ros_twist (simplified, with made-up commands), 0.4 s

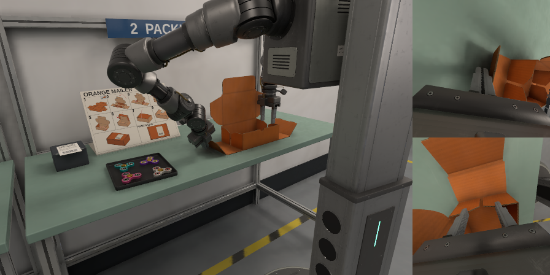R 512 -124 86, 1 1 -100, -98 -19 -1, 60. L 454 238 31, 50 -36 -79, 17 -85 50, 3. Base. Camera -543 632 434, 88 -35 -32, -38 -92 -3

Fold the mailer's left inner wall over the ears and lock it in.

right_twist: {linear: {x: 0.000, y: 0.000, z: 0.000}, angular: {x: 0.00, y: 0.00, z: 0.00}}
right_gripper: {position: 0.062}
left_twist: {linear: {x: 0.016, y: -0.079, z: 0.077}, angular: {x: 0.04, y: 0.02, z: 0.00}}
left_gripper: {position: 0.007}
cmd_vel: {linear: {x: 0.000, y: 0.000}, angular: {z: 0.000}}
